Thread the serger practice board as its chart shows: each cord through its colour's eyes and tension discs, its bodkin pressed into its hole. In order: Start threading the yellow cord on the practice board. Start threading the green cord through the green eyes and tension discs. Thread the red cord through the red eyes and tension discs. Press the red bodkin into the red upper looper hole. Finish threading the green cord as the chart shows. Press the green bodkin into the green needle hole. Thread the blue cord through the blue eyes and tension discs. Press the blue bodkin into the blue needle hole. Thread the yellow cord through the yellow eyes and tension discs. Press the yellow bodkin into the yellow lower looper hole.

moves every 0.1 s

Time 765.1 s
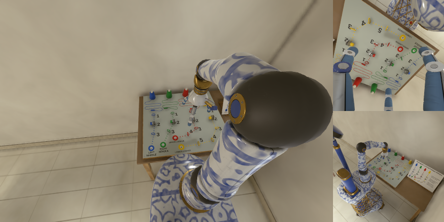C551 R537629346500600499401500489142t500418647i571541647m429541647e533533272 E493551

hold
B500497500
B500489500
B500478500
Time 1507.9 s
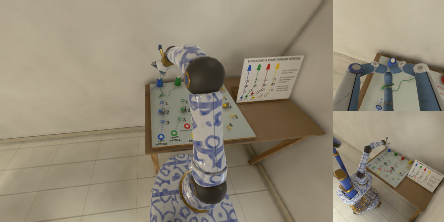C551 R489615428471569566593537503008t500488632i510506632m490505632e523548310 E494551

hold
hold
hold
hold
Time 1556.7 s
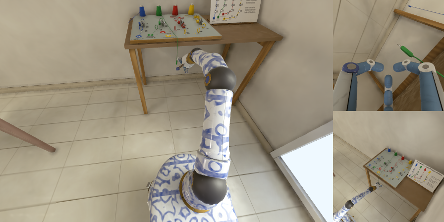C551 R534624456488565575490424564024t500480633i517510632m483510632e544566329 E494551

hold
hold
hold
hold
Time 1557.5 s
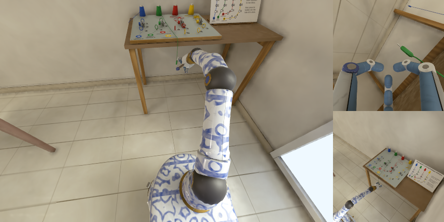C551 R534624456488565575490424564024t500480633i517510632m483510632e544566329 E494551

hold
R497500497
R493501495
R490501495
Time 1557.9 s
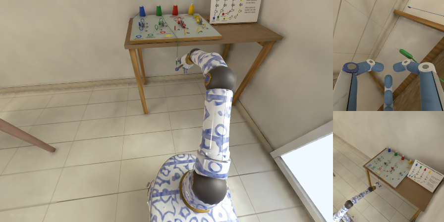C551 R532624455488564576490424564024t500480633i517510632m483510632e543564328 E494551

R489502496
R488501498
R487501499
R487501500
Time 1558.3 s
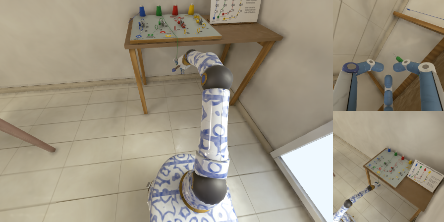C551 R526625454488565575490424564024t500480633i517510632m483510632e540563328 E494551

R487501502
R488501504
R489501505
R492501507
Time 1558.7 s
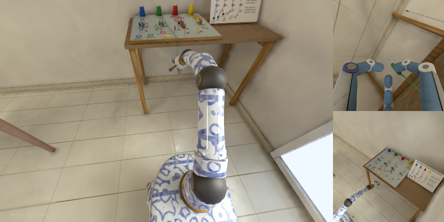C551 R521625456488565575490424564024t500480633i517510632m483510632e536565329 E494551

R494501507
R497500506
R498500505
R499500503
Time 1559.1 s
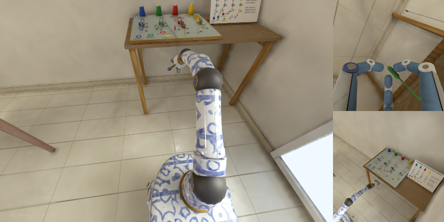C551 R520625458488565575490424564024t500480633i517510632m483510632e535568332 E494551

hold
hold
hold
hold
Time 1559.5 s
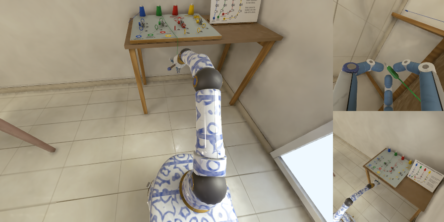C551 R520625458488565575490424564024t500480633i517510632m483510632e535568332 E494551

hold
hold
hold
hold
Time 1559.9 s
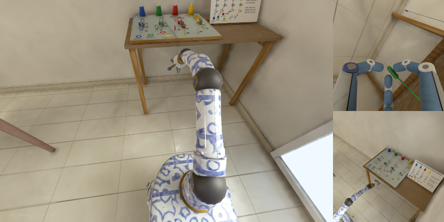C551 R520625458488565575490424564024t500480633i517510632m483510632e535568332 E494551

hold
hold
hold
hold
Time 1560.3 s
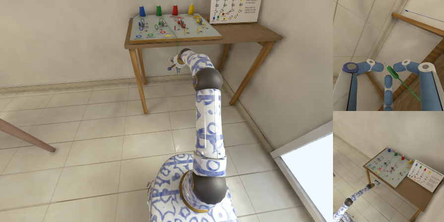C551 R520625458488565575490424564024t500480633i517510632m483510632e535568332 E494551

hold
hold
R500500502
R500500503
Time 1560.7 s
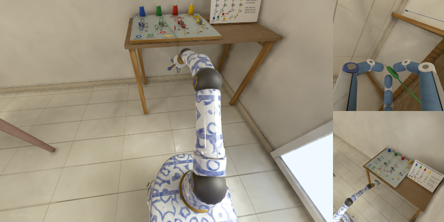C551 R520625459488565575490424564024t500480633i517510632m483510632e535568332 E494551

hold
hold
Rt500503500i498499500m502499501
R500500500t500505500i496498500m504498501
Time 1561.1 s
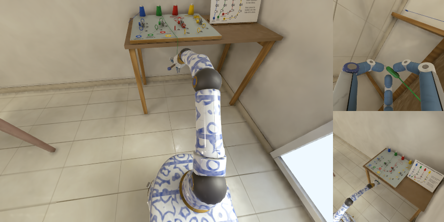C551 R520625459488565575490424564022t500481633i517510632m483509633e535569332 E494551

Rt500505500
Rt500504500i496497500m505497500
Rt500502500i498499500m502499499
Rt500501499i498498499m503498498
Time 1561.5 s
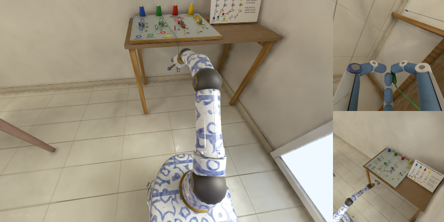C551 R520625459488565575490424564013t500486633i513507633m488507633e535569332 E494551

Rt500501499i498499499m503499498
Rt500502500i498499500m502499500
Rt500501500i498499500m501500500
Ri498499500m501499500
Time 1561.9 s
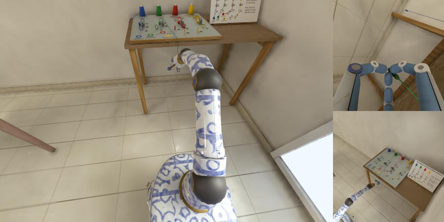C551 R520625459488565575490424564008t500488632i511506632m490506632e535569332 E494551

Ri499500500
Rt500501499i499499499m502499499
Rt500501501i500500501m499500501
Rm499501501
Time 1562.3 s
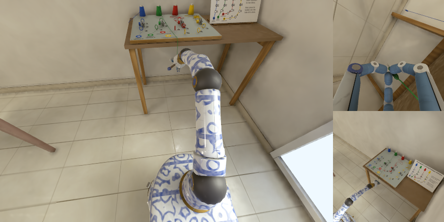C551 R520625459488565575490424564007t500488632i510506632m491505632e535569332 E494551

Rt500500501
hold
hold
hold
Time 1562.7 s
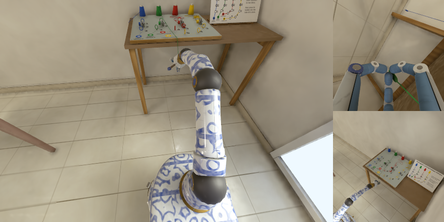C551 R520625459488565575490424564008t500488633i510506633m490506632e535569332 E494551

hold
hold
hold
hold
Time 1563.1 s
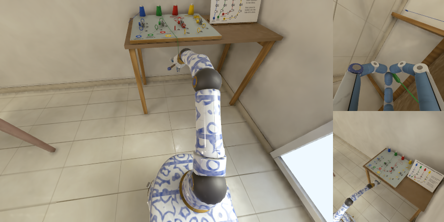C551 R520625459488565575490424564008t500488633i510506633m490506632e535569332 E494551

hold
hold
hold
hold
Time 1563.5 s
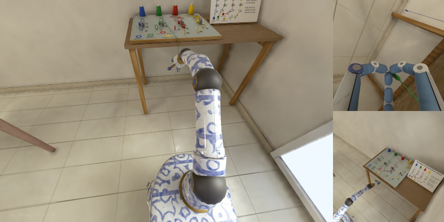C551 R520625459488565575490424564008t500488633i510506633m490506632e535569332 E494551

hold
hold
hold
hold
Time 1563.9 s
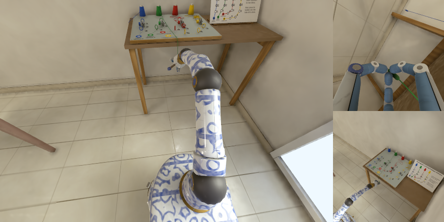C551 R520625459488565575490424564008t500488633i510506633m490506632e535569332 E494551

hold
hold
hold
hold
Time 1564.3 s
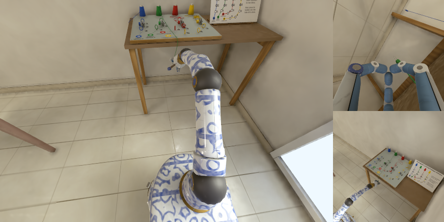C551 R520625459488565575490424564008t500488633i510506633m490506632e535569332 E494551

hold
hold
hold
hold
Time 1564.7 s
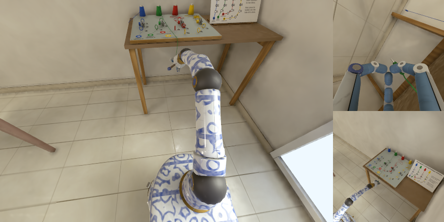C551 R520625459488565575490424564008t500488633i510506633m490506632e535569332 E494551

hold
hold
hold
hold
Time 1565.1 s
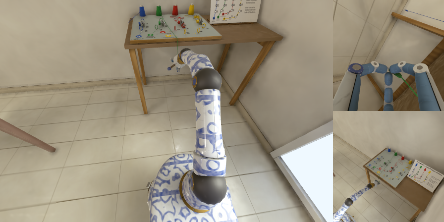C551 R520625459488565575490424564008t500488633i510506633m490506632e535569332 E494551

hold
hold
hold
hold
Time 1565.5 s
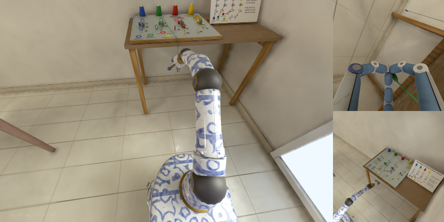C551 R520625459488565575490424564008t500488633i510506633m490506632e535569332 E494551

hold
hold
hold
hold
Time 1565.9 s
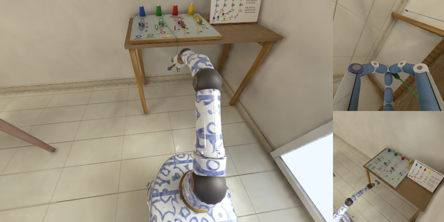C551 R520625459488565575490424564008t500488633i510506633m490506632e535569332 E494551

R501498495t500498500i502501500m499501501
R501496491t500493500i506504500m494503501
R501494489t500492500i507504500m493504500
R502496489
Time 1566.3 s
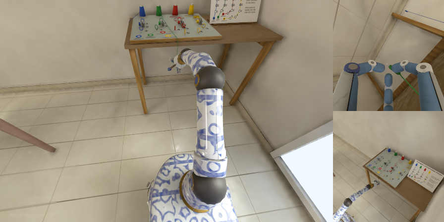C551 R520624455488564576490423564020t500481633i515509633m485509633e535565330 E494551

R502495490
R502496491
R501497494
hold
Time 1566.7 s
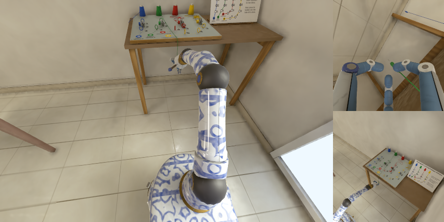C551 R521622452488564576490423564024t500480633i517510633m483510632e536561327 E494551

hold
hold
hold
hold
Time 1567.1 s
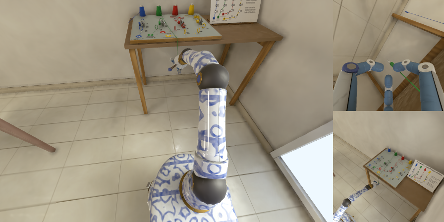C551 R521622452488565575490424564024t500480633i517510633m483510632e536561327 E494551

hold
hold
hold
hold
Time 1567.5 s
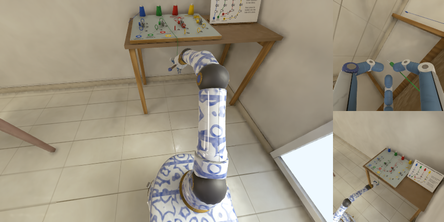C551 R521622452488565575490424564024t500480633i517510633m483510632e536561327 E494551

hold
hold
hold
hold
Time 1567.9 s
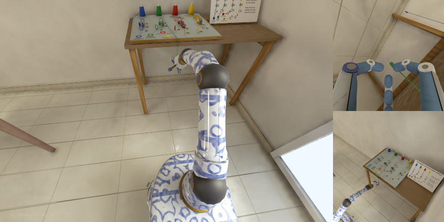C551 R521622452488565575490424564024t500480633i517510633m483510632e536561327 E494551

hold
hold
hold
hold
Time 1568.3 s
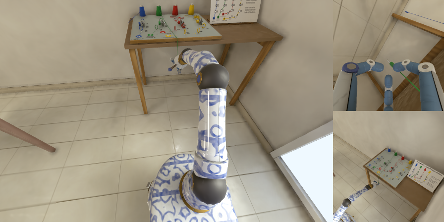C551 R521622452488565575490424564024t500480633i517510633m483510632e536561327 E494551

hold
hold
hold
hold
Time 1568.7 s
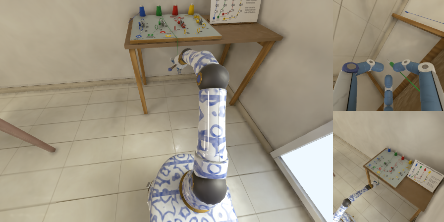C551 R521622452488565575490424564024t500480633i517510633m483510632e536561327 E494551

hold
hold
R500501502
R499503505
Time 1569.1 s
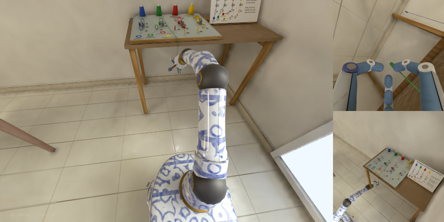C551 R521623453488565575490424564024t500480633i517510633m483510632e536562327 E494551

R498505507
R498505508
R499504508
R499504508
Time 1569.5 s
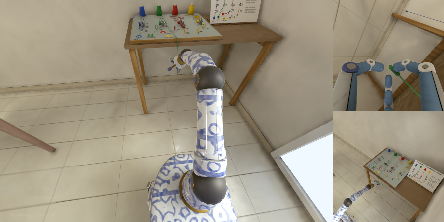C551 R520625456488565575490424564024t500480633i517510633m483510632e535565330 E494551

R498503508
R498502508
R499501506
R500500504
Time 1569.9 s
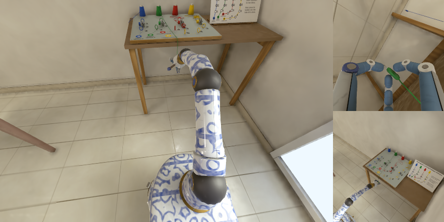C551 R520626459488565575490424564024t500480633i517510633m483510632e535569333 E494551

R500499503
hold
hold
hold
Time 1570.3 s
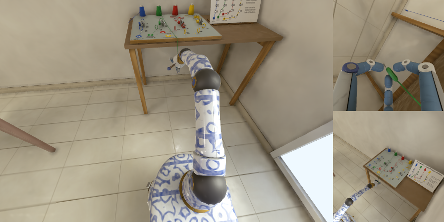C551 R520626460488565575490424564024t500480633i517510633m483510632e534570333 E494551

R500500500
hold
hold
hold
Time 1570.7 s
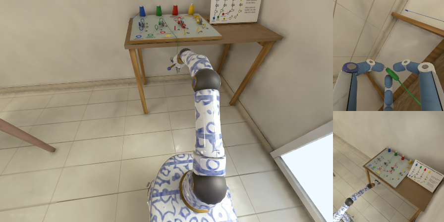C551 R520626460488565575490424564024t500480633i517510633m483510632e534570333 E494551

hold
hold
hold
hold
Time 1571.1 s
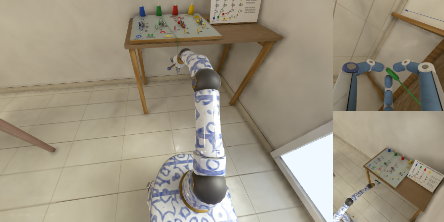C551 R520626460488565575490424564024t500480633i517510633m483510632e534570333 E494551

hold
hold
hold
hold
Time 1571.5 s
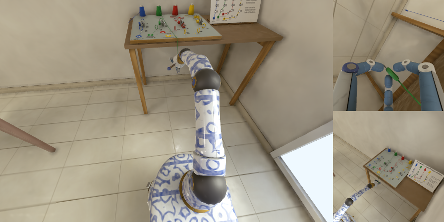C551 R520626460488565575490424564024t500480633i517510633m483510632e534570333 E494551

hold
hold
hold
hold
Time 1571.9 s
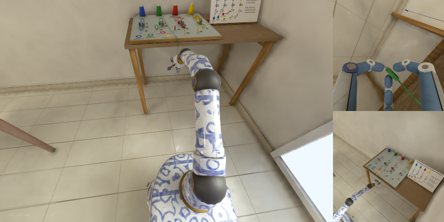C551 R520626460488565575490424564024t500480633i517510633m483510632e534570333 E494551

Rt500504500i497498500m503498500
Rt500506500i495497500m504497500
hold
Rt500505500i495497500m504498500
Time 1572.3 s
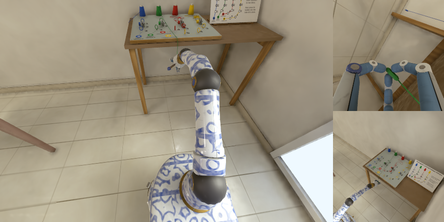C551 R520626460488565575490424564014t500485633i513507633m486508633e534570333 E494551

Rt500500499i498499498m502499499
Rt500500499i497499498m502499499
Rt500501499i497499498m503499498
Rm503499499
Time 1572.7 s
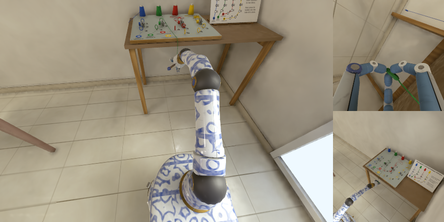C551 R520626460488565575490424564011t500487632i511506632m487507632e534570333 E494551

hold
hold
hold
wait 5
R500498494498500500500
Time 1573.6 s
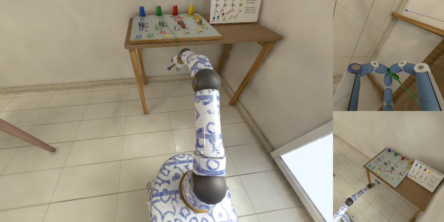C551 R520626460488565575490424564010t500488632i511506632m488506632e534570333 E494551

R501495489496500499500
R501493485495500499500
R501494484494500499500
R501493483494500499500
